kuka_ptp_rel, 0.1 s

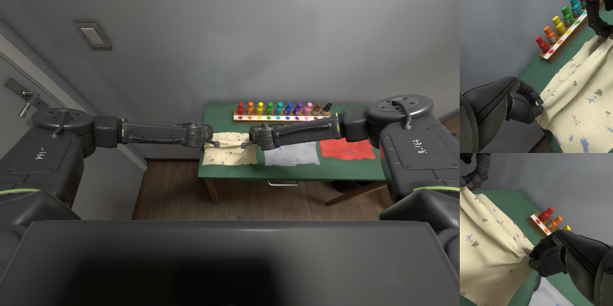R joints 75 31 -120 98 22 -52 99, 508 -101 865, 0 0 -100, 99 12 0, 0, tips 14 36 102, 19 49 105, 6 49 104, -8 36 47, -18 35 42. L joints 69 33 -111 96 21 -52 89, 516 93 865, 1 0 -100, -99 16 -1, 0, tips 14 -39 101, 19 -49 105, 5 -46 103, -8 -36 47, -18 -35 43. Torso joints 842. Base. Head 0 62. Camera 119 0 1493, 47 0 -88, 0 -100 0

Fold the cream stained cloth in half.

R: PTP_REL {A1 0.67, A2 0.88, A3 0.26, A4 2.31, A5 0.22, A6 -1.40, A7 -0.07}
L: PTP_REL {A1 0.52, A2 0.89, A3 0.31, A4 2.39, A5 0.45, A6 -1.66, A7 0.09}
